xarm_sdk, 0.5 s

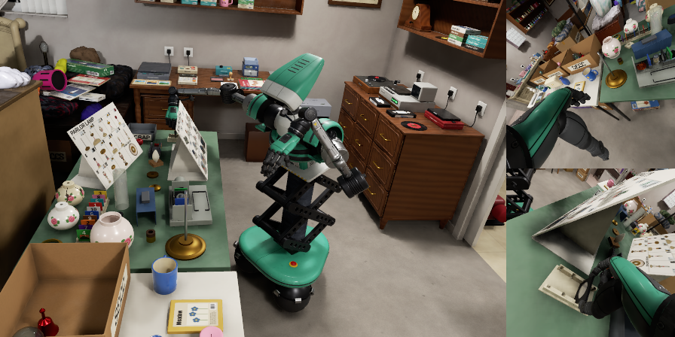R 355 -668 801, 0 0 -100, 53 85 0, 31, tips 15 15 124, 16 79 126, 7 44 68, -10 40 60, -21 40 54. L 483 324 1048, 1 0 -100, -100 -1 -1, 96, tips 15 12 123, 21 -106 124, 4 -106 125, -13 -107 122, -28 -104 102. Base. Camera 1378 1238 1701, -58 -67 -46, -78 62 8
right.set_servo_cartesian([354.6, -668.4, 801.3, -179.8, -0.1, 147.8])
right.set_gripper_position(275)
right.move_thumb(15.2, 15.1, 124.5)
right.move_index(15.7, 78.7, 125.7)
right.move_middle(6.6, 43.6, 68.0)
right.move_ring(-9.8, 40.2, 60.3)
right.move_little(-20.8, 40.0, 54.5)
left.set_servo_cartesian([483.1, 324.0, 1048.1, -179.7, -0.2, -89.6])
left.set_gripper_position(850)
left.move_thumb(15.1, 12.0, 123.1)
left.move_index(21.1, -105.7, 124.2)
left.move_middle(4.0, -106.2, 125.3)
left.move_ring(-12.6, -106.9, 121.5)
left.move_little(-28.1, -104.4, 102.2)
base.move(0.0, 0.0, 0.0)

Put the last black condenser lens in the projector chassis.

right.set_servo_cartesian([356.7, -667.0, 835.2, -179.8, -0.1, 147.8])
right.set_gripper_position(143)
right.move_thumb(15.3, 30.0, 122.5)
right.move_index(16.9, 63.4, 123.7)
right.move_middle(6.6, 43.6, 64.0)
right.move_ring(-9.9, 40.2, 58.2)
right.move_little(-21.2, 40.9, 51.8)
